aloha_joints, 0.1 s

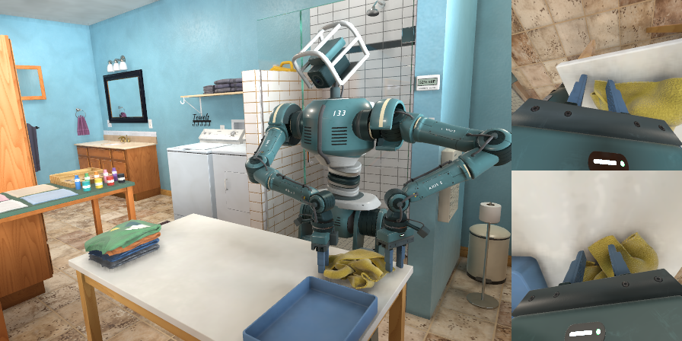R joints 64 -9 -97 69 66 -79 -23, 379 127 860, 0 1 -100, -96 -26 0, 42. L joints 54 77 -99 128 53 -62 -53, 260 307 859, 0 0 -100, 91 -41 0, 36. Torso joints 495. Base. Camera 1281 612 1382, -76 -62 -20, -62 78 -5
[0.948, 1.349, -1.730, 2.238, 0.930, -1.087, -0.926, 0.32, 1.113, -0.154, -1.692, 1.210, 1.158, -1.372, -0.403, 0.38, 0.495, 0.000, 0.000, 0.000]

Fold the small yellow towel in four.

[0.940, 1.340, -1.733, 2.221, 0.926, -1.077, -0.929, 0.32, 1.105, -0.160, -1.698, 1.193, 1.153, -1.364, -0.411, 0.38, 0.495, 0.000, 0.000, 0.000]
